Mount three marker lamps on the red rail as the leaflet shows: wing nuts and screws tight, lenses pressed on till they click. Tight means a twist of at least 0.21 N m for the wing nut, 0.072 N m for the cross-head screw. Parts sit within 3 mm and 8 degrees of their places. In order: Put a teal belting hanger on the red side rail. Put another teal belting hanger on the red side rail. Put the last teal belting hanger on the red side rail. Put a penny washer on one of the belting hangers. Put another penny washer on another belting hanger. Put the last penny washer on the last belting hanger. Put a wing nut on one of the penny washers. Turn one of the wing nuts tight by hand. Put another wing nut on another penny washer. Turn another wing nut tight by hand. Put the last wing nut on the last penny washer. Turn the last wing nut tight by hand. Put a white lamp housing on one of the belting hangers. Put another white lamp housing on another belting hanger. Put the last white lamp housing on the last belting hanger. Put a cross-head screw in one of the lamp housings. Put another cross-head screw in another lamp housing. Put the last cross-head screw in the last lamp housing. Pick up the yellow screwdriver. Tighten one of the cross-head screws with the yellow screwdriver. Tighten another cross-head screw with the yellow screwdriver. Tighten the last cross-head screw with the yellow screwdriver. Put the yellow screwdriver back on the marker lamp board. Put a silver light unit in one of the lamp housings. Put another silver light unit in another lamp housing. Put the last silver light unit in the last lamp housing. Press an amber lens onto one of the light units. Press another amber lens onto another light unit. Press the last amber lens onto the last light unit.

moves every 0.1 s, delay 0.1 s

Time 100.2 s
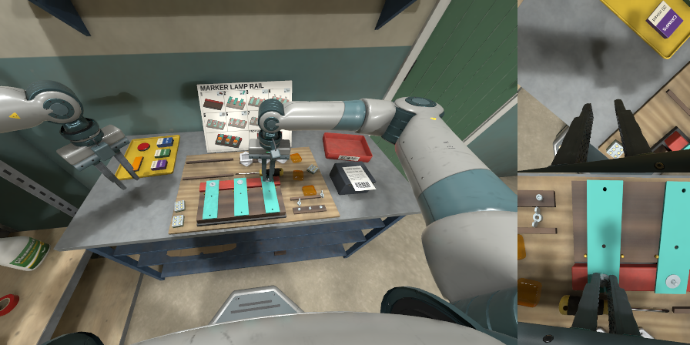C548 R508630356500600500403500524012e592560344 L395611337500600500553500585033e343530271

R502500500500567500500
R502500499500567500500
R502500499500567500500
R502500499500568500500e498503500
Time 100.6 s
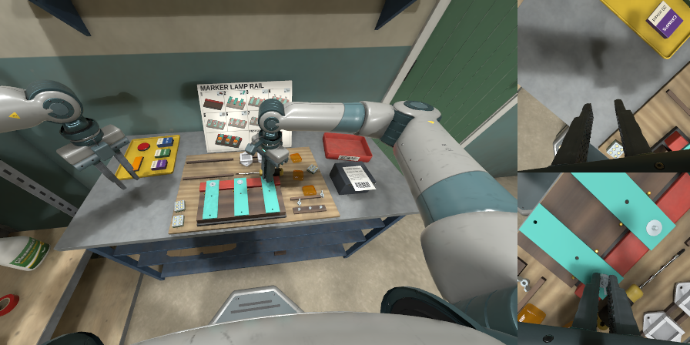C548 R508630356500600500445500583012e592562344 L395610337500600500553500585033e343530272

R502500499500568500500
R502500499500567500500
R502500499500567500500
R502500499500567500500
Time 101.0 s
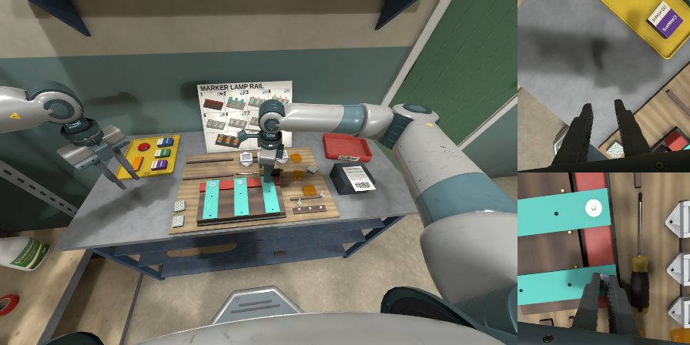C548 R508630356499600500537500593012e592564344 L395611337500600500553500585033e343530272

R502500499499567500500
R502500499499549500528
R502500499500506500500e500500500
R501499499500464500500
